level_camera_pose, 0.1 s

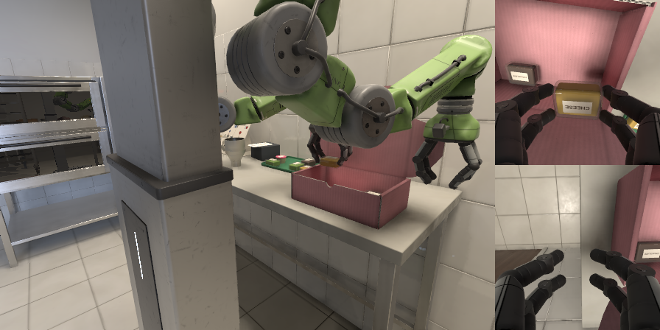R 442 197 553, 3 100 3, -64 0 77, 32, tips 18 -24 146, 18 24 146, -18 24 147, -18 -24 146. L 254 192 770, 19 98 10, -71 6 71, 57, tips 18 37 147, 18 -37 147, -18 -37 147, -18 37 147. Base. Camera 315, -1 26 97, 100 4 0
R610549388503600503436500577032t500500500i500500500m500500500r500500500 L564548442519598510429506571057t500500500i500500500m500500500r500500500 B500500500

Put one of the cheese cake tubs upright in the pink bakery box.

R611549388502600503436500577032 L572554437520598508436507576043t500490498i500513498m500514498r500487498
